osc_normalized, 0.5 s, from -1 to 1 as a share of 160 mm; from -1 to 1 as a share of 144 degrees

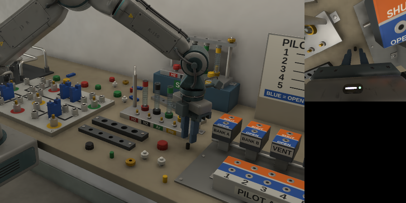R 414 -481 892, 0 0 -100, -34 -94 0, 24. Base. Camera -357 -849 1369, 77 49 -40, 55 -83 3

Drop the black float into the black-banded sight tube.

[-0.005, 0.004, -0.113, 0.000, 0.000, 0.000, 0.56, 0.000, 0.000, 0.000]
